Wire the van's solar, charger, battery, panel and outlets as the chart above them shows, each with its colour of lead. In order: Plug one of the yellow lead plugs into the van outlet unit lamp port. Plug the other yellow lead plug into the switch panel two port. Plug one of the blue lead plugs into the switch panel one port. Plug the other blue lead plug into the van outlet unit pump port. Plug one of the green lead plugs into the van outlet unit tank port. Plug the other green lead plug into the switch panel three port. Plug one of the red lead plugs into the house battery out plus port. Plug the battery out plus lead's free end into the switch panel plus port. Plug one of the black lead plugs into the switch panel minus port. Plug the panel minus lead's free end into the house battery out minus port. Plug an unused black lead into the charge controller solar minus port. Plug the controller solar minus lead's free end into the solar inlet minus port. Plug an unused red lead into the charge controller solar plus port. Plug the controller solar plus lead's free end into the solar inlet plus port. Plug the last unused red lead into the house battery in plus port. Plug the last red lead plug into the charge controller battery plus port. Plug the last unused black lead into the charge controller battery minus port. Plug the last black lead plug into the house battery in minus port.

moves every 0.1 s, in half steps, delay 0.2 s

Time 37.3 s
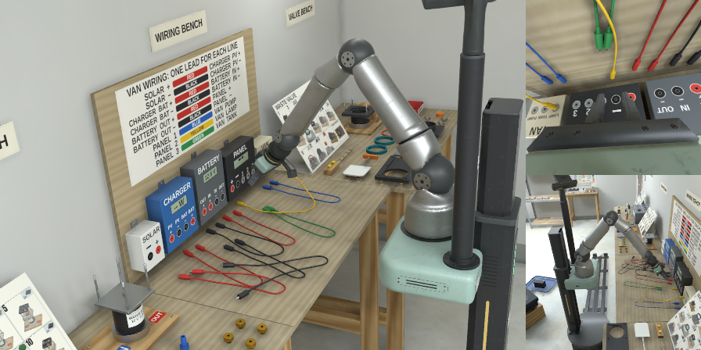C523 R472710732448576539441500420030e552598675

hold
hold
hold
hold
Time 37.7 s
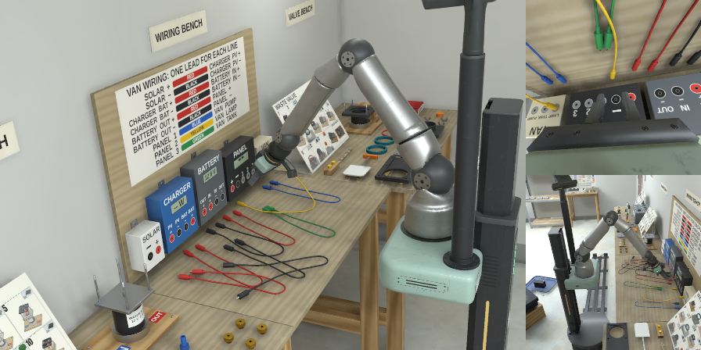C523 R472710732448576539441500420030e552598675

hold
R499504502
R488522507500502500500
R477542516
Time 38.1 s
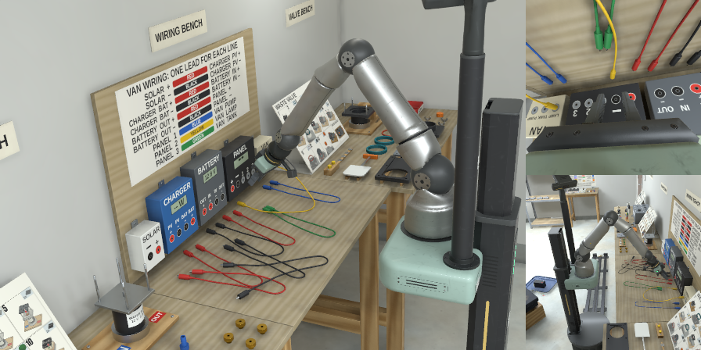C523 R472710732448576539441500420030e552598675

R468560524500502500500
R463570528500504500500
R461570527500504500500
R466564523
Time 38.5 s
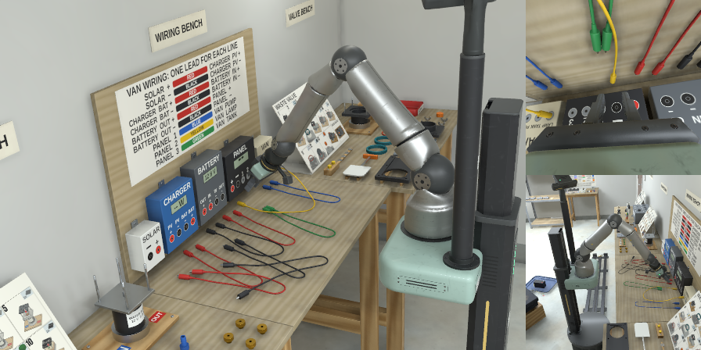C523 R468719735449577539440500420030e546605680

R476552522
R480538516
R490520508
hold
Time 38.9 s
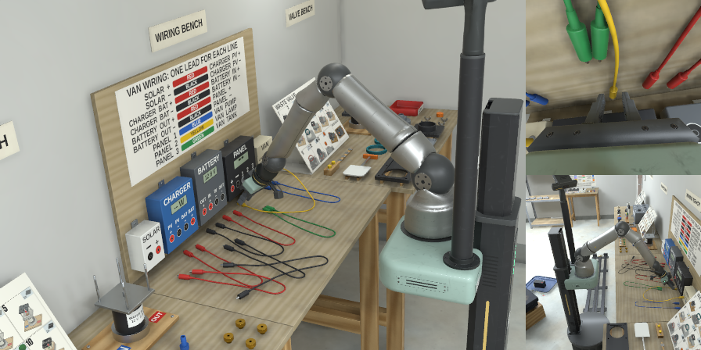C523 R460733740450577540438500421030e537617686

hold
R500500500500500500470
hold
hold
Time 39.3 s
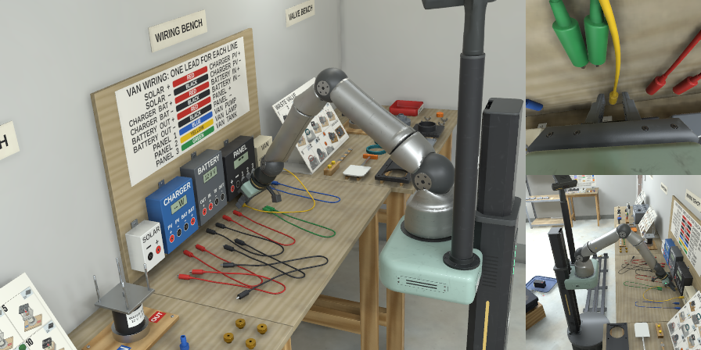C523 R459735741450577540438500421030e536620687

hold
hold
hold
R523486486
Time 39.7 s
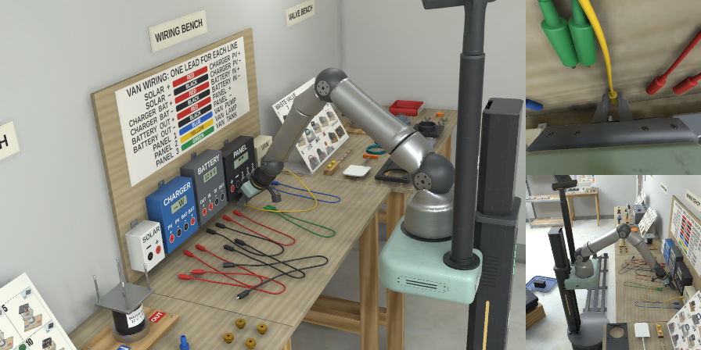C523 R459735741450577540438500421014e536620687

R546468477
R554444490500494500500
R552434512500486500500
R548438543500480500500
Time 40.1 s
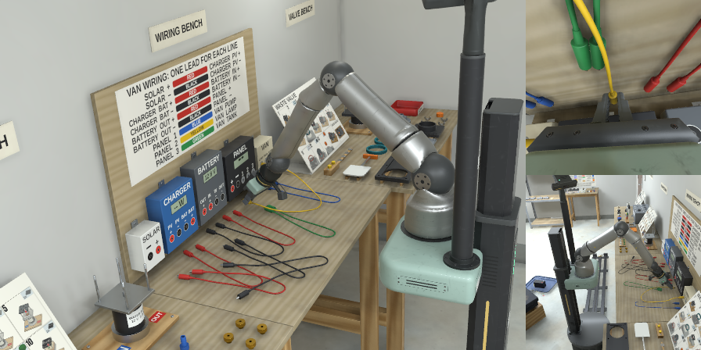C523 R467729739449576540439501420014e544612687

R540450567498476499500
R519466570498480499500
R500476555499486502500
R493488529
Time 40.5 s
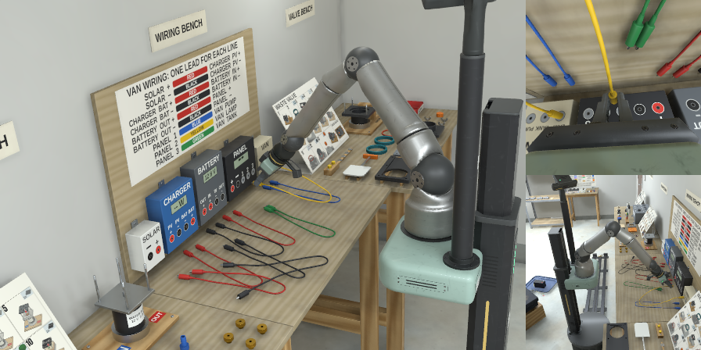C523 R475717751444577531452500412014e562609697

hold
hold
hold
R490500505
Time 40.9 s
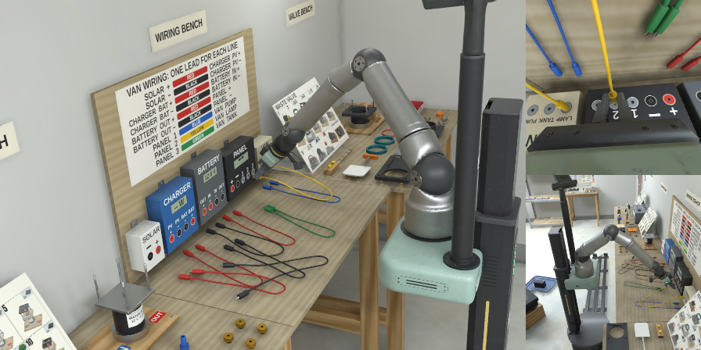C523 R474716754443577529455500411014e565611700

R478500507
R476500511
R478498512
R476498511
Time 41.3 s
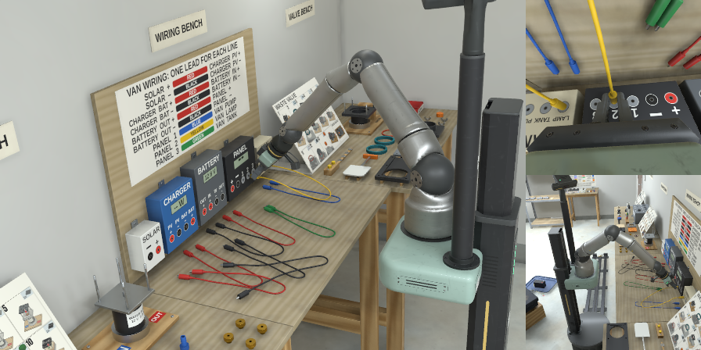C523 R471716756443577529455500411014e562612700

R476500511502500501500
R480498509
hold
hold
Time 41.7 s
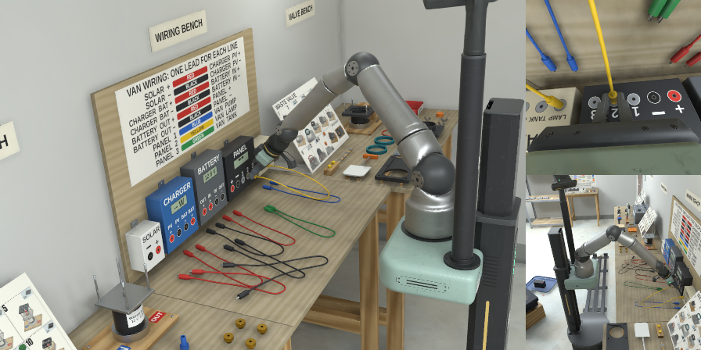C523 R469716757444578528455500411014e560613700

R492498505
R502498501
R504498501
hold
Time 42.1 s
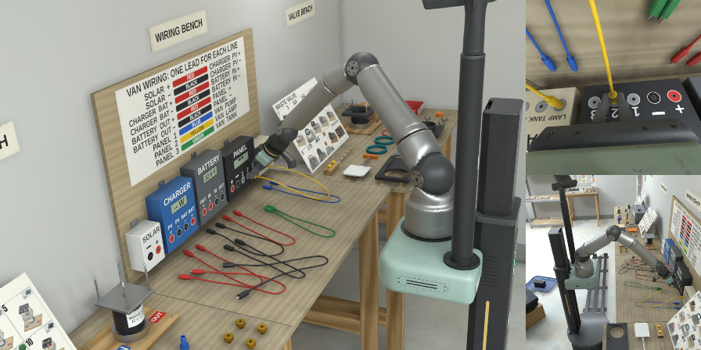C523 R469716757444577529455500411014e560613700

R503498499
hold
R503498499500500500517
hold
hold
